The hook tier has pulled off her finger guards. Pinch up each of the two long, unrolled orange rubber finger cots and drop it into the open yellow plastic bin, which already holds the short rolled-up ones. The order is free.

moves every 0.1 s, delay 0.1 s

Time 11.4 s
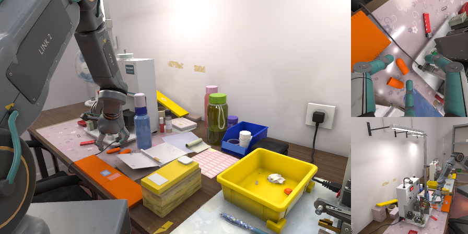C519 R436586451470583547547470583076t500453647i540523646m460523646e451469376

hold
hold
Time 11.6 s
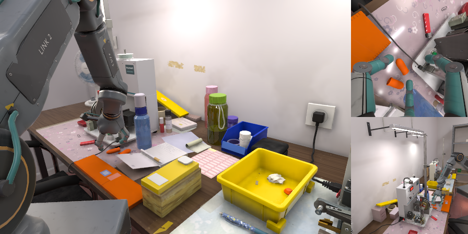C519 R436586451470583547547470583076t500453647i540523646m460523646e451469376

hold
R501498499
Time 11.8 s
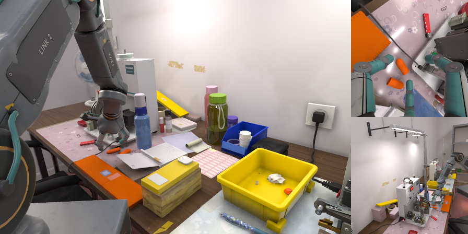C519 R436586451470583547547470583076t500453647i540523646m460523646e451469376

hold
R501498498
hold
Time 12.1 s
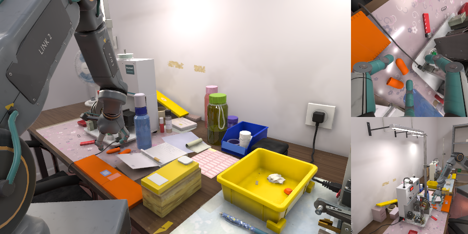C519 R436585451470583547547470583076t500453647i540523646m460523646e451469376

hold
hold
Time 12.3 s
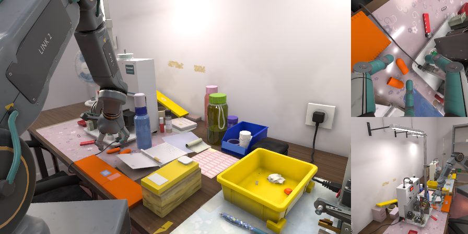C519 R436585451470583547547470583076t500453647i540523646m460523646e451469376

R499504504
R498510509
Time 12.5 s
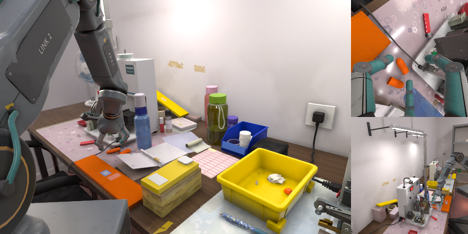C519 R436585451470583548547470583076t500453647i540523646m460523646e451469376

R498516511
R498518509
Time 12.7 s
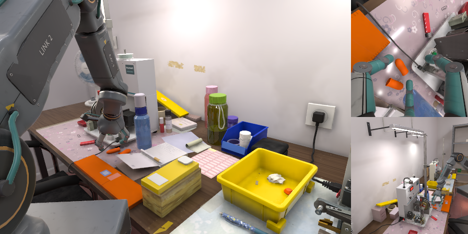C519 R436587452470583547547470583076t500453647i540523646m460523646e451470377

R499516505
R499513502
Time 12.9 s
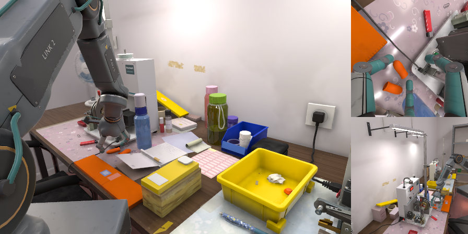C519 R435591454470583547547470583076t500453647i540523646m460523646e451475380

R500507500
hold
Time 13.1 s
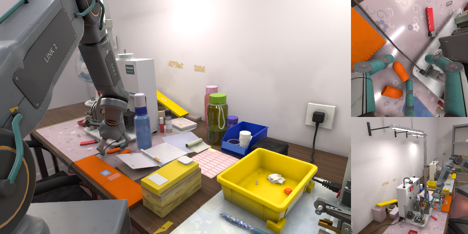C519 R435593455470583547547470583076t500454646i540523646m460523646e451476381

hold
hold
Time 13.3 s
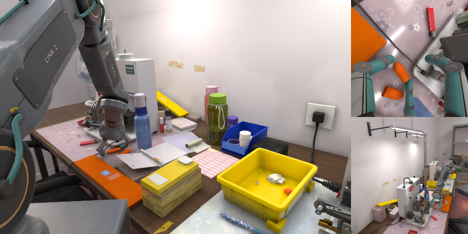C519 R435593455470583547547470583075t500455646i540523646m460523646e451476381

R501503500t500511500i490494500m510494500
R502505499
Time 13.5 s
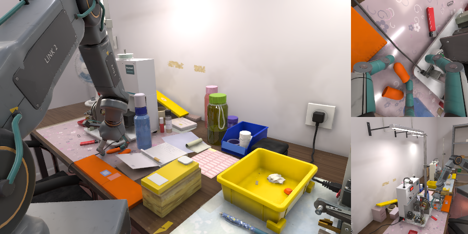C519 R435593455470583547547470583075t500455646i540523646m460523646e451476381

R502505499t500511500i490494500m510494500
R502504499t500499501i499500500m501499500
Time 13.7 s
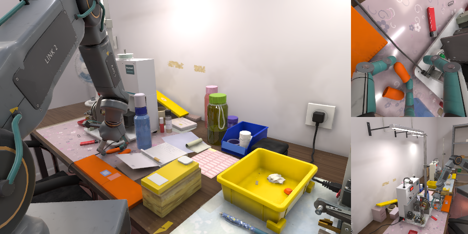C519 R435594454470583547547470583062t500462646i534519646m466520647e451476381

Rt500499500i499500499m503496499
hold
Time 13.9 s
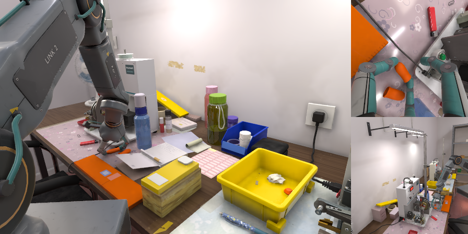C519 R435594454469583547548470583057t500464646i530517646m467521647e451476381

Rt500502500i497498499m506494498
R502502500501500499500m505494499
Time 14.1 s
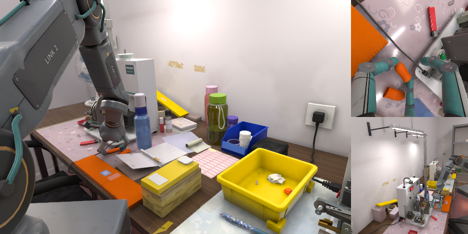C519 R435594454469583547548471583057t500464645i531518646m467520647e451477381

R502498500
R502491500
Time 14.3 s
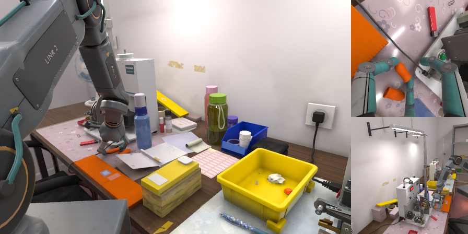C519 R435594454469583547548471583055t500465645i529517645m468520646e451476381

R502481500
R501471499
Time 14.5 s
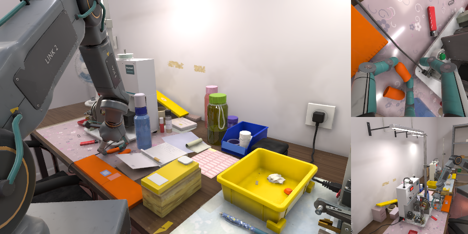C519 R436594454470583547548470583055t500464646i528516645m469519646e451476381

R501469499
R500473499t500504499m502497499
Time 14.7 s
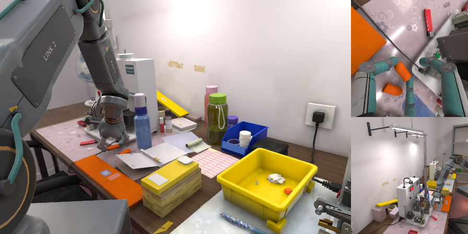C519 R436589454470583548548470583054t500463646i528516645m469518646e451473379

R500482500
hold
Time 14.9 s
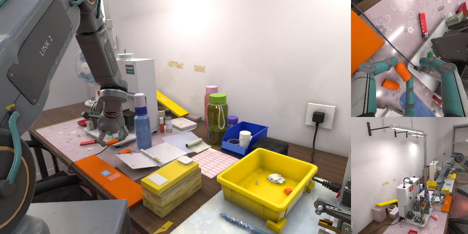C519 R436584454470583548548469582054t500463646i528516645m469518646e451469376

hold
hold
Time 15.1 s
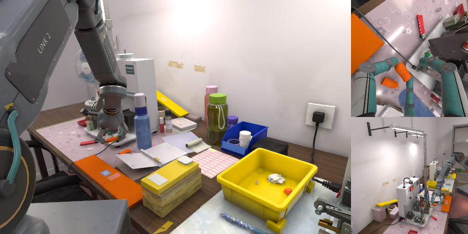C519 R436582454470583548548469583054t500464646i528516645m469519646e451468375

R511496491500505501500t500503500m502496499
R522492482500510502500
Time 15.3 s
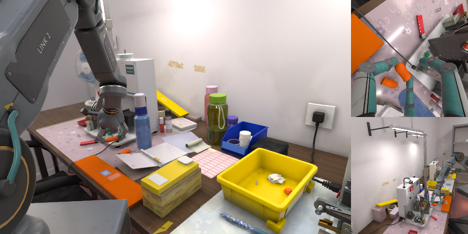C519 R436582454470583548548470582054t500464646i528516645m469519646e451468375

R534489473501515503500
R540487469501517503500
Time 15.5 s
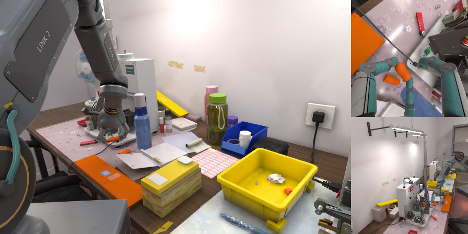C519 R440580451473582550554470579054t500464646i528516645m469518646e453464372

R545487468501519502500
R547486468501520502500
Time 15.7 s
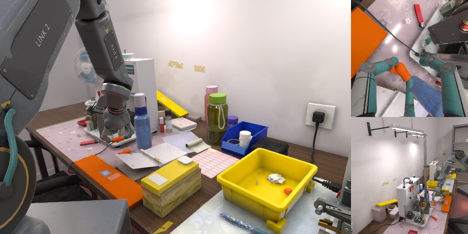C519 R446579447475581553561471574054t500464646i528516645m469518646e455462370

R549487468502521502500
R550488469502521501500
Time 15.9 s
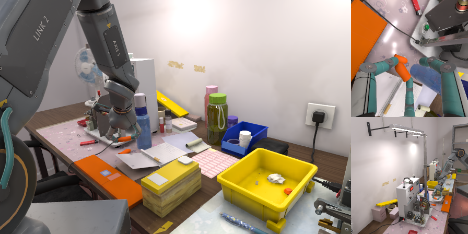C519 R457575440483580557572471563054t500464646i528516645m469518646e460457363

R550488470502522501500
R550489471502522501500
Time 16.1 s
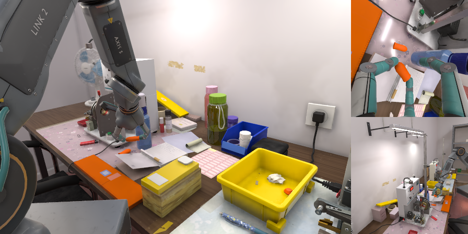C519 R466573435490579560580471553054t500464646i528516645m469518646e463454359

R550490471502522500500
R550490472502521499500
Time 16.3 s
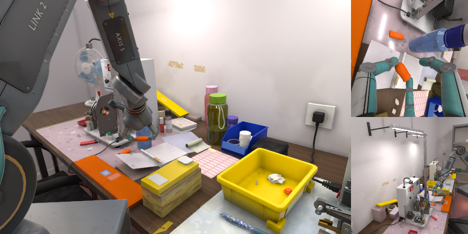C519 R475572429497578562587471541054t500464646i528516645m469518646e466452355

R550490473502521499500
R550491473502522499500
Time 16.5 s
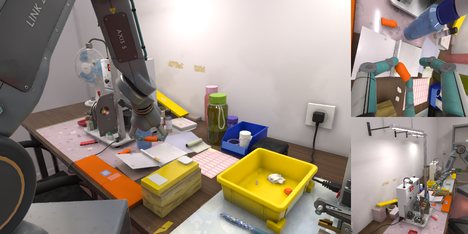C519 R482570426504578563590471532054t500464646i528516645m469518646e467451354

R550492473502522499500
R549492473501522499500
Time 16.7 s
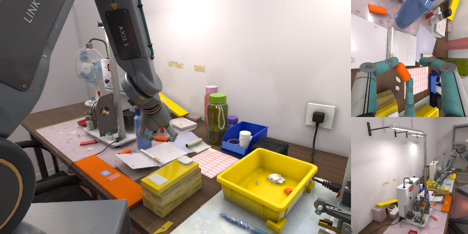C519 R491569421512577563593470519054t500464646i528516645m469518646e469450350

R549493473501522499500
R548493473501522499500
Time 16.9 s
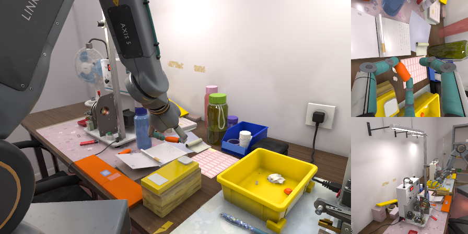C519 R501567416521576561595470506054t500464646i528516645m469518646e472448348

R548493472501522499500
R548494472501522499500
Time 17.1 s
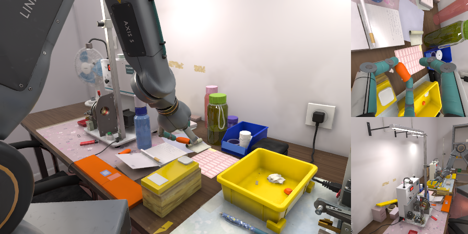C519 R510567411529576558595469493054t500464646i528516645m469518646e474448345

R549495472501522499500
R549496472501522499500
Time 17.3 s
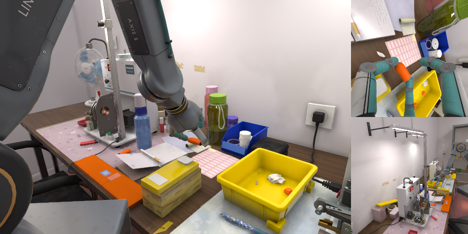C519 R521565405539575553592469477054t500464646i528516645m469518646e477447342

R549497472501522500500
R548499472501522500500
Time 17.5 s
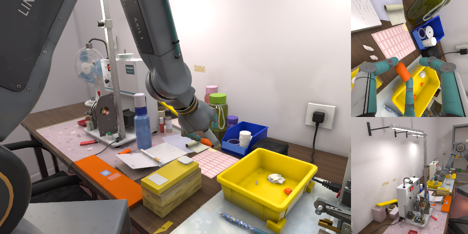C519 R528565401544575549589469467054t500464646i528516645m469518646e478447342

R547501473501522500500
R547504473500521500500
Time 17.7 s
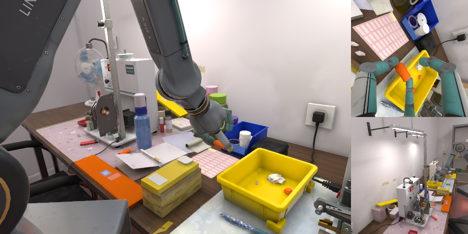C519 R537565396550575543584470455054t500464646i528516645m469518646e481448340

R546509474500522500500
R545515474500522500500
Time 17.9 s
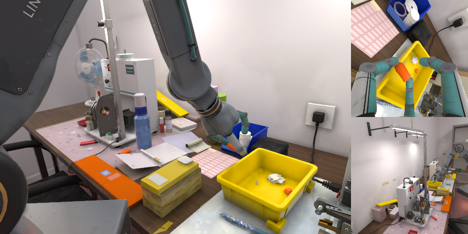C519 R547566389556575535576470442054t500464646i528516645m469518646e486450340

R543522477499522500500
R540529480499521500500
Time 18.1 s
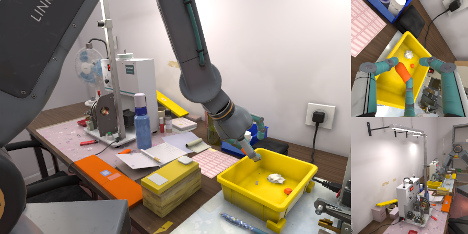C519 R556569385560575527567471432054t500464646i528516645m469518646e491454341

R534537484498520499500
R527542489497518499500
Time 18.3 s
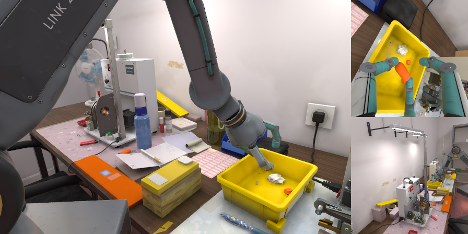C519 R561573382562576520560470426054t500464646i528516645m469518646e494456343

R519539494497514499500
R511532498498510499500
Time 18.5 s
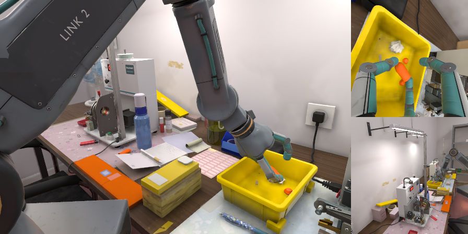C519 R567580379564576511551469420054t500464646i528516645m469518646e499463347

R505519500
hold
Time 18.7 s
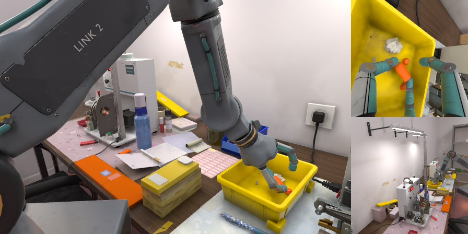C519 R570588378565576505544467416054t500464646i528516645m469518646e503470351

hold
R499499500500500500500
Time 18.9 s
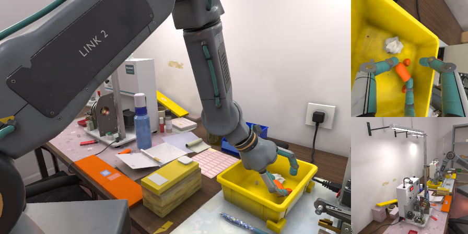C519 R570589378566575504543467416054t500464646i528516645m469518646e503471352

hold
R500499499
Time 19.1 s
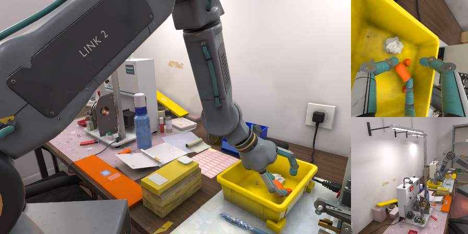C519 R570589378565575504543467416054t500464646i528516645m469518646e503471352

Rt500502499m501498500
Rt500501500m500499500
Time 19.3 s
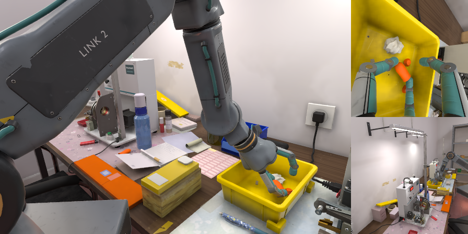C519 R570589378565575504543467416054t500464646i528516645m469518646e503471352

Rt500499500i501501500m499501500
Rt500497500i503502500m497501500
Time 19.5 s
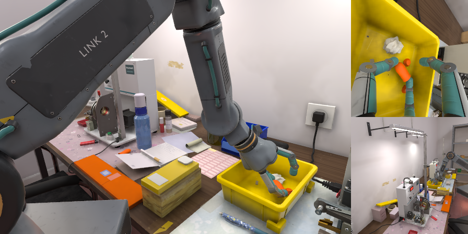C519 R570589378565575504543467416054t500464646i528516645m468518646e503471352

Rt500495500i505503500m496502500
Rt500493500i507504501m494503500
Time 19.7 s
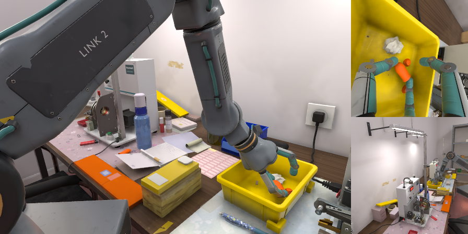C519 R570589378565575504543467416058t500462646i530517645m467519646e503471352

Ri506504501m496503500
Rt500497500i505503501m498502500
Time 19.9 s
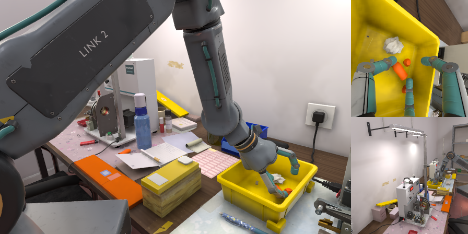C519 R570589378565575504543467416063t500459646i533519646m465520646e503471352

hold
hold
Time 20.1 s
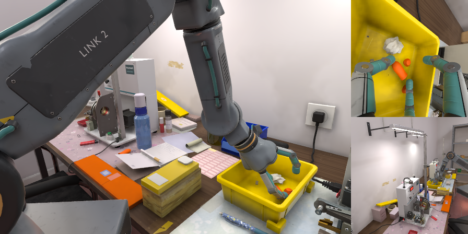C519 R570589378565575504543467416070t500457646i536521646m463522646e503471352

R495483500501500500500t500505500i496497500m504497500
R490466502502500499500i496497500
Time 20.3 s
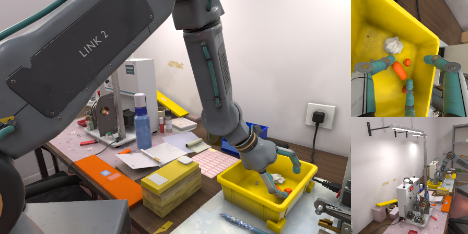C519 R570589378565576504543467416070t500457646i537521647m463522646e502470351

R479453508503499498500t500505500i496498500
R468452513503498497500t500505500i495498500m504498500
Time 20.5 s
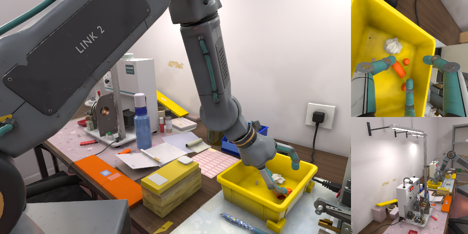C519 R568582379566575505543468416063t500461647i534519647m466520646e498464349

R458458520502497497500t500504500i496498500m504498500
R451466525502496497500i496498499
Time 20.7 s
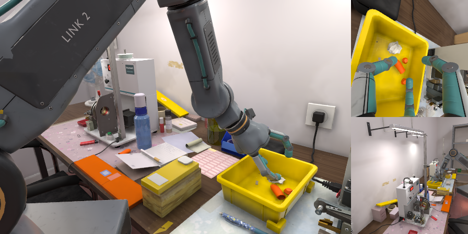C519 R562573382567573508544469416059t500463647i532519647m467519646e490457348

R447476529501495497500t500503499i495497499m505497499
R446483531501494498500t500502500i498499500m502499500
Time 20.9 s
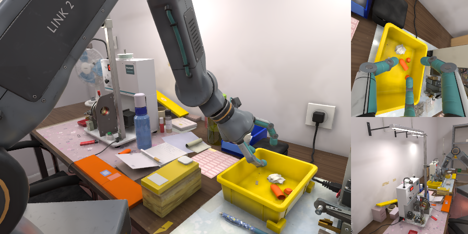C519 R555569386568572510545469416055t500465647i530518646m469518646e486455348

R446490531500494498500t500501500i501500500m500500501
R446493530500493498500t500499501i502501501m499501501
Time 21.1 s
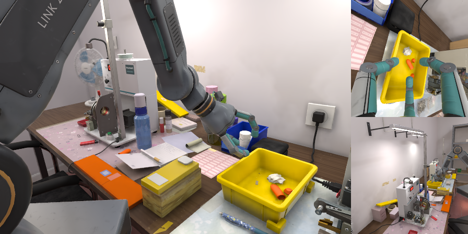C519 R545565391569571513548468418050t500466646i528516646m471517646e479453350

R446496530500493498500
R446497530501493499500
